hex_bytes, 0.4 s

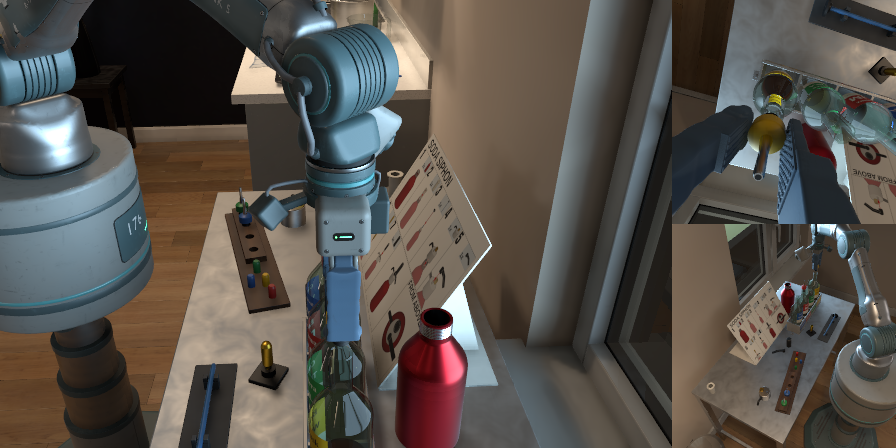R 0 393 507, -1 100 0, -4 -1 100, 28. Base. Camera 707, -1 50 87, 100 1 0

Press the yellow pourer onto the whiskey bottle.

7FA806885800800800FFF800800800
